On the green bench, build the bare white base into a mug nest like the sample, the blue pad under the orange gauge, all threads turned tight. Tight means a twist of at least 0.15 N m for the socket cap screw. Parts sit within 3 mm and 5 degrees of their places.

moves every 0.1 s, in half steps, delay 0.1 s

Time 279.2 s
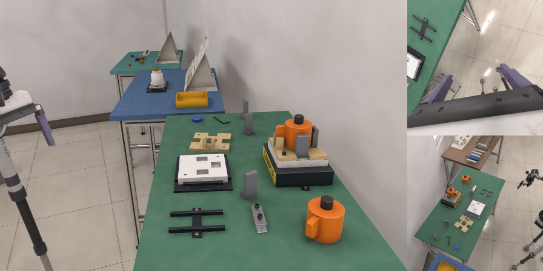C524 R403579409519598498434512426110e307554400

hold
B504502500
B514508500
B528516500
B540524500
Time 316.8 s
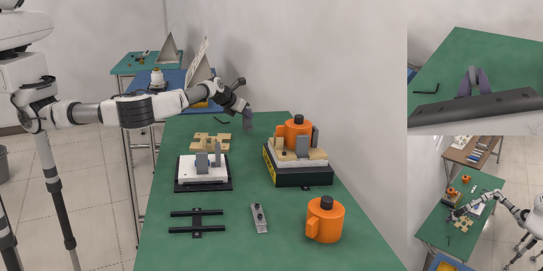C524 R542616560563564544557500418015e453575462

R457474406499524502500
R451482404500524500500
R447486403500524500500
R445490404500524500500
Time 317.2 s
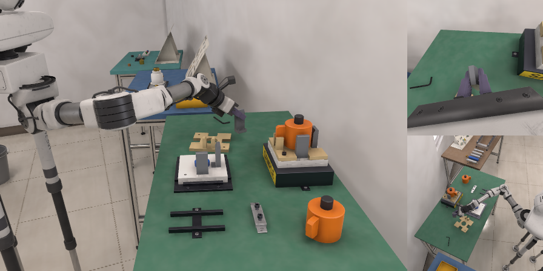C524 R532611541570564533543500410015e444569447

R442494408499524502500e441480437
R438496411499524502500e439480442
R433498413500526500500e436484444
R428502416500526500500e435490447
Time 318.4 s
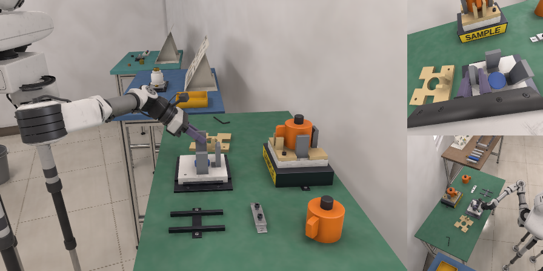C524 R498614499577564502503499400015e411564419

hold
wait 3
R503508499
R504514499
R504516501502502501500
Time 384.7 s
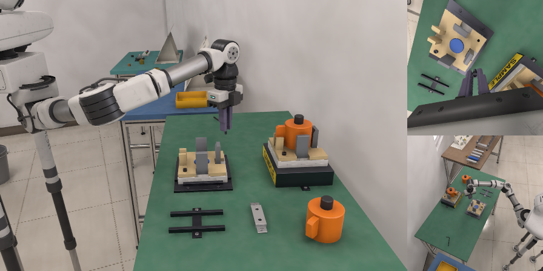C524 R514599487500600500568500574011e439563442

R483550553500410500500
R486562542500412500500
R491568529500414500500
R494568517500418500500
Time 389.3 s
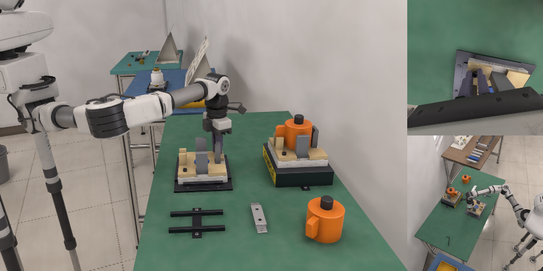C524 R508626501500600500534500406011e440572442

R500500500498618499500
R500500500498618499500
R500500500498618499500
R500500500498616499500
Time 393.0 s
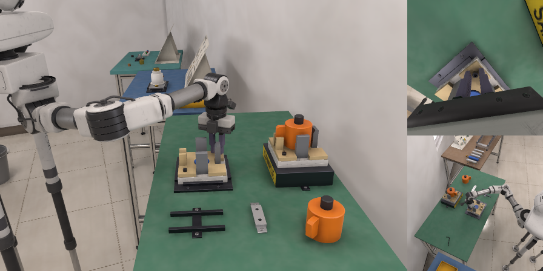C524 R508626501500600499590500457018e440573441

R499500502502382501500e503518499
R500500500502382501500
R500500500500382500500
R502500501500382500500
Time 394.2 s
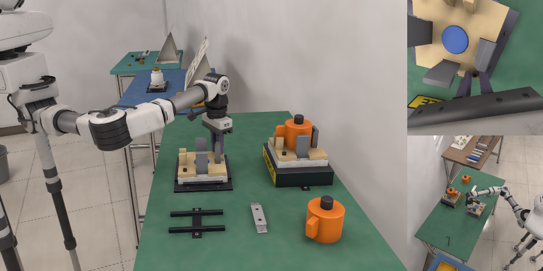C524 R508626501500600500442500582018e441579441

hold
hold
hold
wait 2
R500502500500508500500
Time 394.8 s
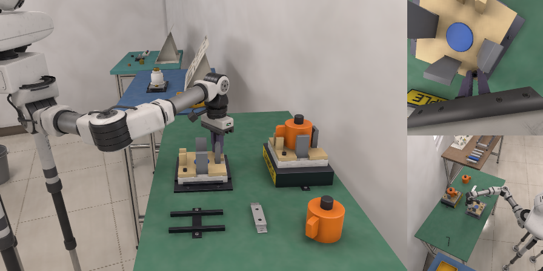C524 R508626501500600500438500578012e441580441

R500502500500548500500
R500502500500592500500
R500502500500614500500
R500500500500618500500
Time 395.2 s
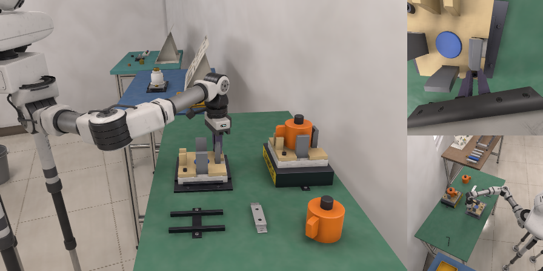C524 R508626501500600499477500597012e441579441

R500500500500618500500
R500500500500618500500
R500500500500618500500
R500500500500618500500
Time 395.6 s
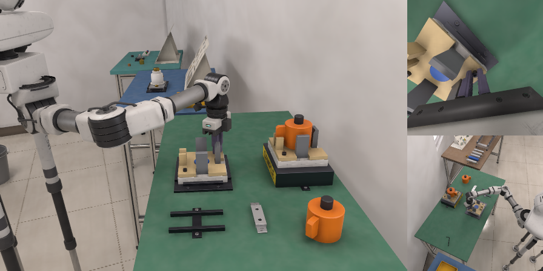C524 R508626501500600500550501587012e441577441

R500500500498618499500
R500500500498618499500
R500500500500618500500e500498500
R500500500501618498500
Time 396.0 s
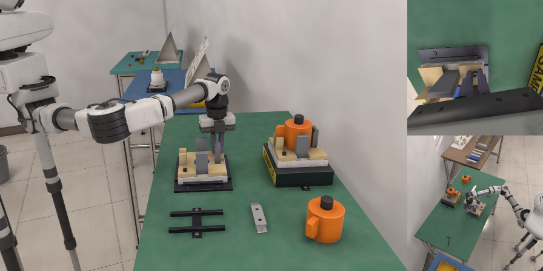C524 R508626501499600499600501508012e441575442

R500500500499618497500
R500500500500618500500
R500500500500618500500
R500500500498618499500
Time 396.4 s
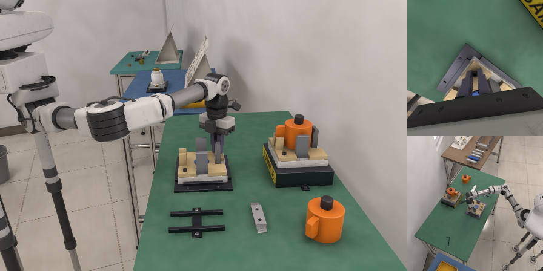C524 R508626501499600500571500430012e441574441

R500500500498618499500
R500500500498618499500
R500500500498618499500
R500500500498618499500
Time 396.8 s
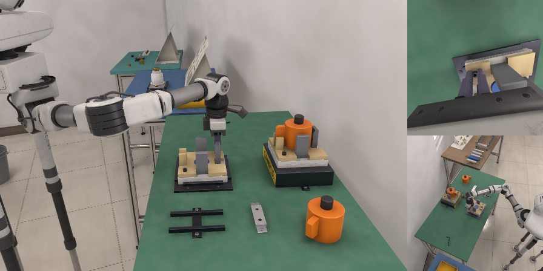C524 R508626501499600500504500400012e440570442

R500500500498618499500
R500500500500618500500
R500500500500618500500
R500500500498618499500
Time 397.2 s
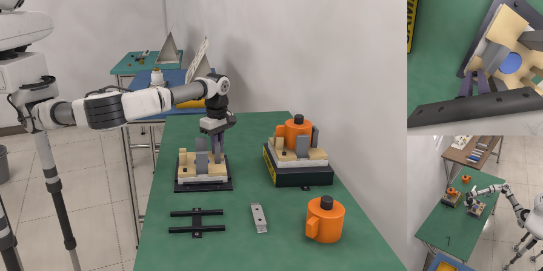C524 R508626502500600500420500440012e440567442

R500500500498618499500
R500500500500618500500
R498500499500618500500
R498500499500610500510
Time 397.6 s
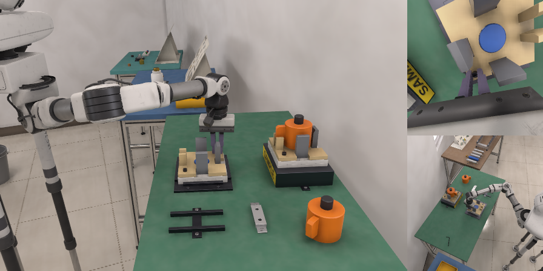C524 R508626502500600500402500521012e439562443

R498500499500570500507
R498500499500528500500e500500500
hold
hold
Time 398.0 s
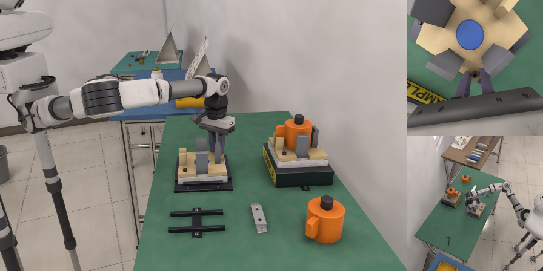C524 R508626502500600500420500560022e439559444

hold
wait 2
R500500500500452500500
R500500500500404500500
R500500500500384500500
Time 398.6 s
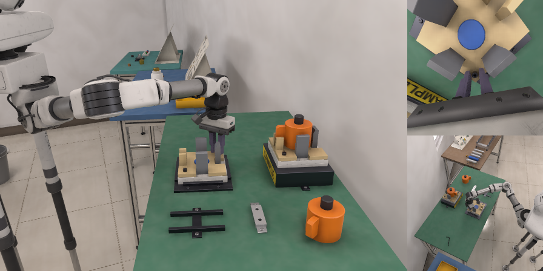C524 R508626502500600500413500549019e439560444

R502498501500382500500
R500500500500382500500
R500500500500382500500
R500500500500382500500e504526495
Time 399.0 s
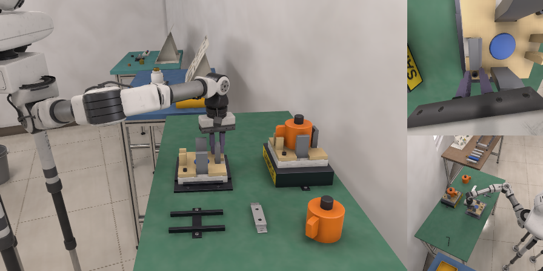C524 R508626502500600500406500467019e439564443

R500500500500382500500
R500500500500382500500
R500500500500382500500
R502500501500382500500
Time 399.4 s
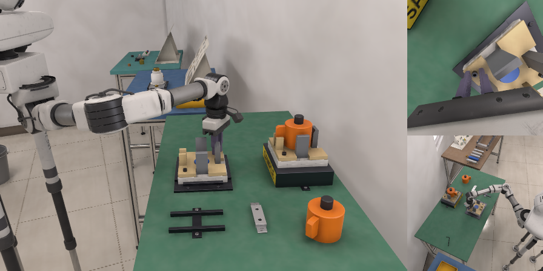C524 R508626501500600500463500407019e440569442

R500502500499382502500
R500500500500382500500
R500500500502382501500
R500500500500382500500
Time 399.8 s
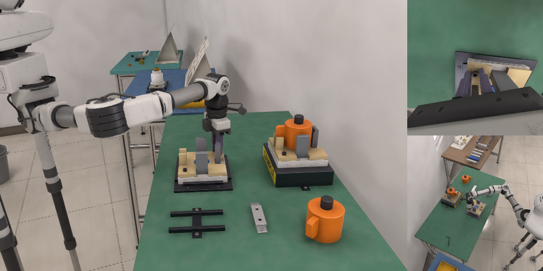C524 R508626501500600499546499411019e440572442

R500500500500382500500
R499500502500382500500
R500500500499382502500e504518501
R500500500499382502500
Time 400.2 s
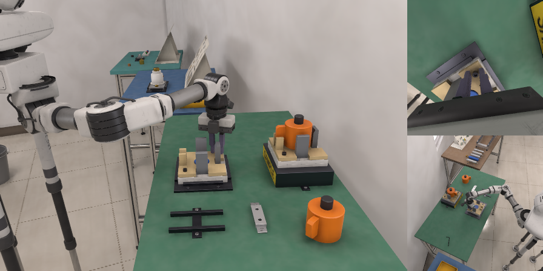C524 R508626501500600500597500477019e441574441

R500500500500382500500
R500500500502382501500
R500500500500382500500
R500500500500382500500
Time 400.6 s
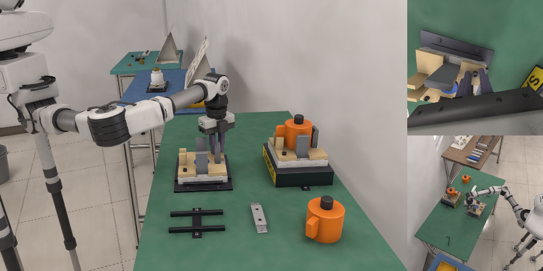C524 R508626501500600499587500550019e441577441

R500500500499382502500
R500500500499382502500
R500500500500382500500
R500500500500382500500
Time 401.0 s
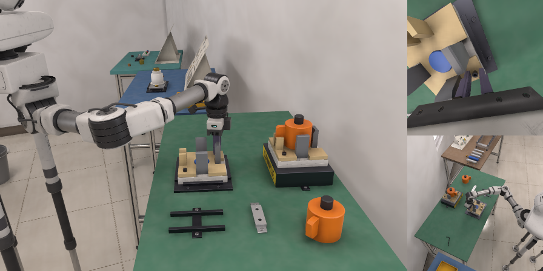C524 R508626502500600499508501600019e441578441

R500500500500390500481
R502500501500428500500e502512501
hold
hold
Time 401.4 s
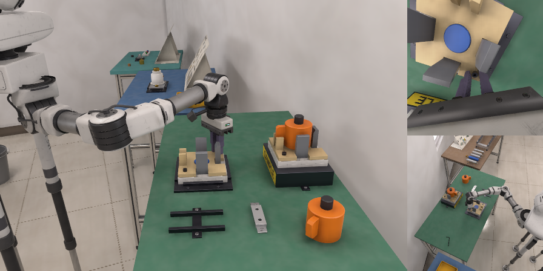C524 R508626502500600500442500582019e441580441

hold
hold
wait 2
R498502499499508502500
R498502499500546500500
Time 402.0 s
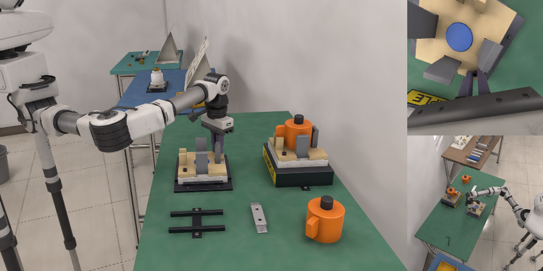C524 R508626501500600500439500579012e442580441

R498502499500590500500
R498502499500614500500
R498502499500620500500
R498502499500620500500
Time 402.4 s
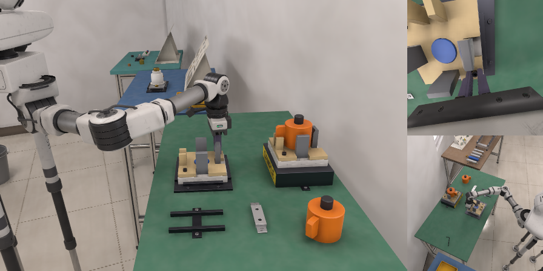C524 R508626501500600500498500600012e441579441

R498502499500618500500
R497502501500618500500
R497500501500620500500
R497500501500620500500
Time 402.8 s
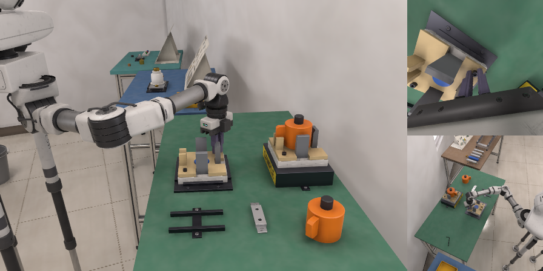C524 R508626501500600499574500567012e441577441

R499500502500620500500
R499500502500618500500
R499500502500618500500
R499500502500618500500
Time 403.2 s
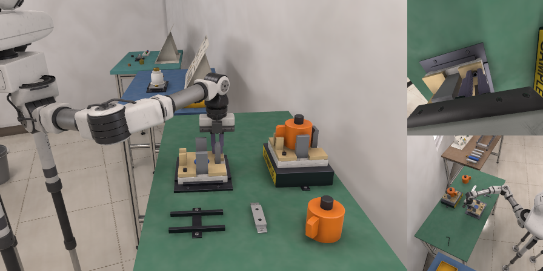C524 R508626501500600499599500487012e441575441

R500500500500618500500
R500500500501618498500
R500500500501618498500
R500500500500618500500
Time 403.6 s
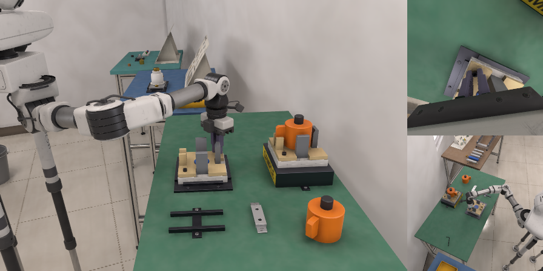C524 R508626501500600500555500416012e441573441

R500500500498618499500
R500500500498618499500
R500500500500618500500
R500500500500618500500
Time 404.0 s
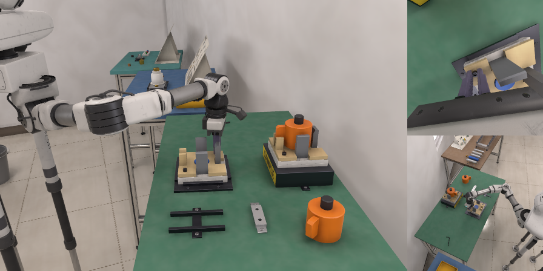C524 R508626501500600500483500401012e440569442

R500500500498618499500
R500500500498618499500e499488504
R501500498500618500500
R501500498500618500500
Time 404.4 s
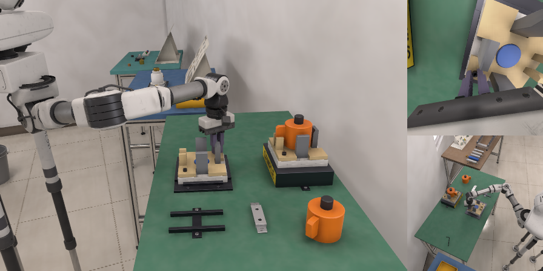C524 R508626502500600499414500448012e440566442

R501500498500620500500
R499500497498620499500
R499500497498610499510
R499500497500570500507
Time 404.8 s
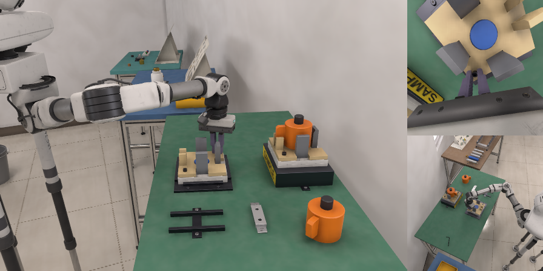C524 R508626502500600500405500532012e439562443

hold
hold
hold
hold
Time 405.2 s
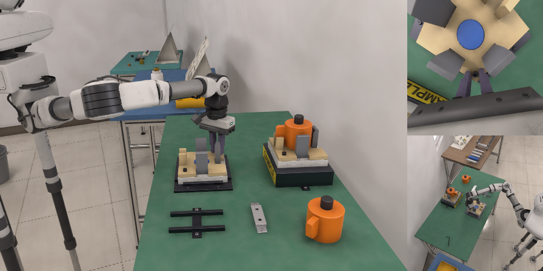C524 R508626501500600500420500559019e439560444

hold
hold
R499500502500454500500
R499500502500406500500
R500500500500384500500
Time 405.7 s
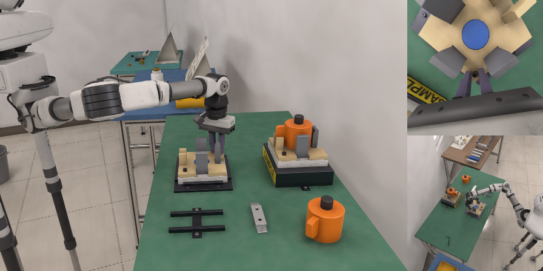C524 R508626502500600500408500540019e439561443

R500500500500382500500
R500500500500382500500
R502500501500382500500
R500500500499382502500e505526497
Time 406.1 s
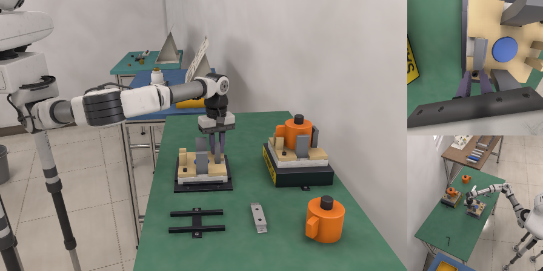C524 R508626501500600500406500467019e439565442

R500500500500382500500
R500500500500382500500
R500500500500382500500
R499500502500382500500
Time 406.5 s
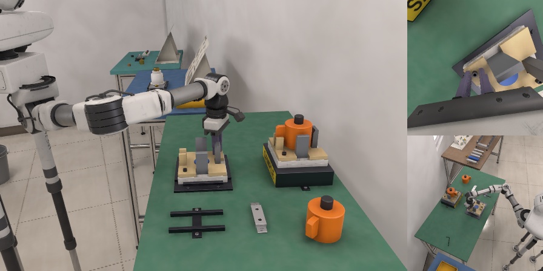C524 R508626501500600500463500407019e440569442

R500502500500382500500
R500500500500382500500
R500500500500382500500
R500500500499382502500
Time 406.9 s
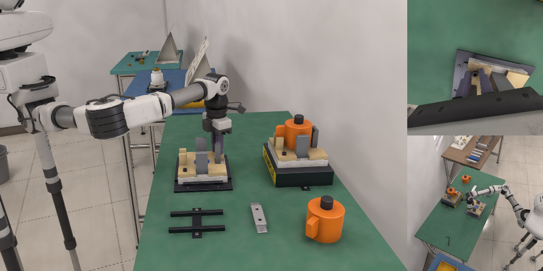C524 R508626501500600499546499411019e440572441

R500500500499382502500
R502500501502382501500
R500500500502382501500e503518499
R500500500500382500500
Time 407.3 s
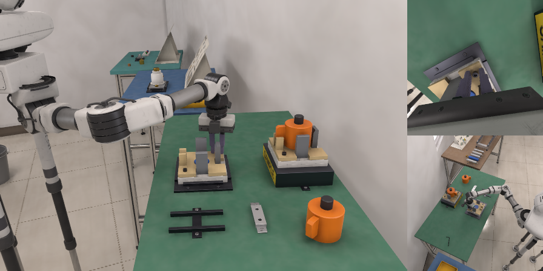C524 R508626501500600500599500488019e441574441

R500500500500380500500
R500500500500382500500
R500500500500382500500
R500500500499382502500
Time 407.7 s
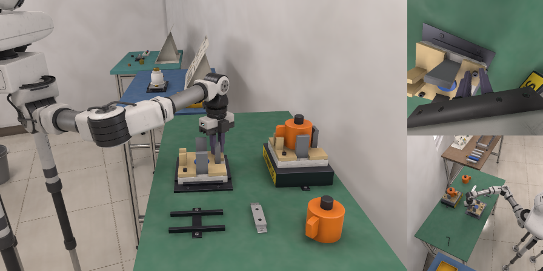C524 R508626501500600500574500567019e441577441

R500500500499382502500
R500500500500382500500
R500500500500382500500e502512501
R500500500500382500500
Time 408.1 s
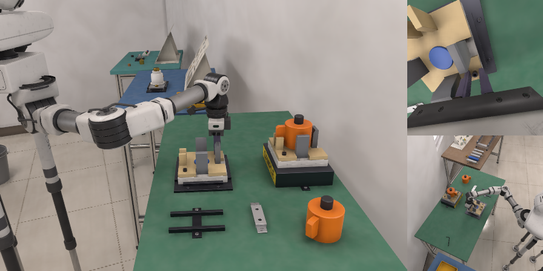C524 R508626501500600500497500600019e441578441

R500500500500390500481
R500500500500430500500
R500500500499472502500
hold
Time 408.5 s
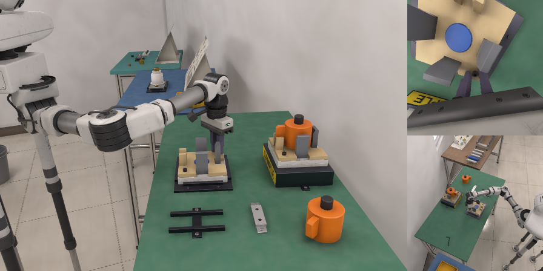C524 R508626501500600500440500580019e441580441

R500500500500500500500
hold
hold
hold
R500500500500508500500
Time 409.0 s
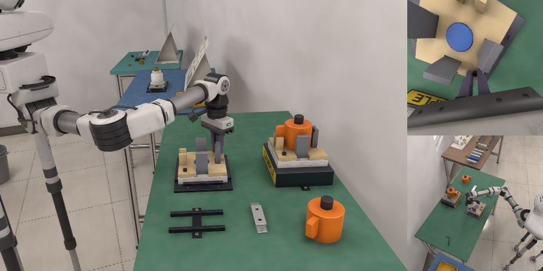C524 R508626501500600499438500578011e441580441

R500500500500548500500
R500500500500592500500
R498500499500614500500
R498500499500618500500
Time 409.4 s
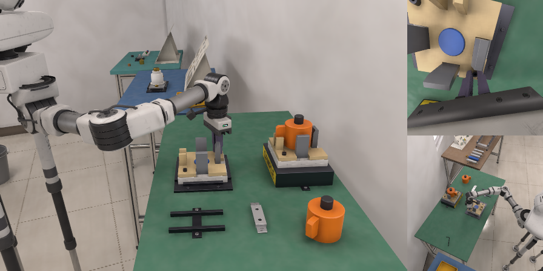C524 R508626501500600500467500595011e441579441

R500500500500618500500
R500500500500618500500e500498500
R500500500498618499500
R500500500498618499500
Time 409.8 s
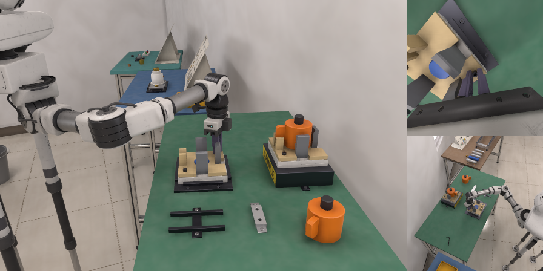C524 R508626501500600500550500587011e441578441

R500500500500618500500
R500500500500618500500
R500500500500618500500
R500500500498618499500
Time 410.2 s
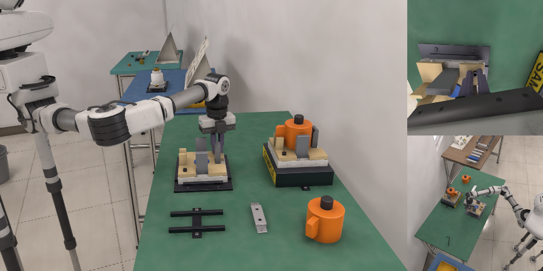C524 R508626501499600500596501529011e441576441

R500500500498618499500
R500500500498618499500
R500500500501618498500
R500500500499618497500
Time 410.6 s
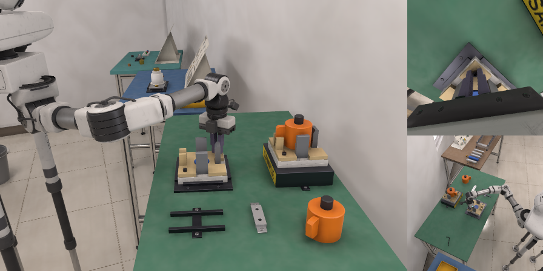C524 R508626501499600500578500438011e441573442

R500500500498618499500
R500500500500618500500
R500500500500618500500e499492502
R500500500500618500500
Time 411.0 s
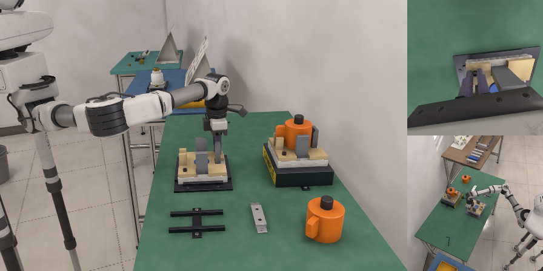C524 R508626501500600500515500401011e440570442

R500500500498618499500
R500500500498618499500
R500500500500618500500
R500500500500618500500
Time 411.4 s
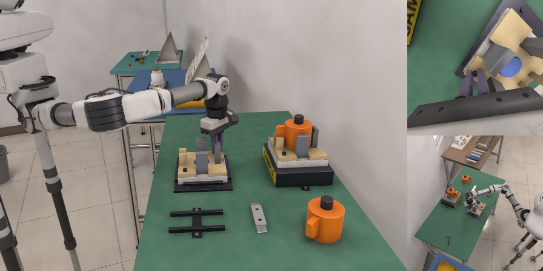C524 R508626502500600500427500432011e440568442

R500498500500618500500
R500498500498618499500
R500498500498618499500
R499498497500610500510
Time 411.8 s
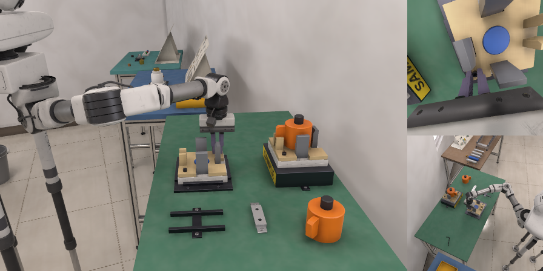C524 R508626502500600500401500511011e439563443

R499498497500570500508
R498498499500528500500
hold
hold
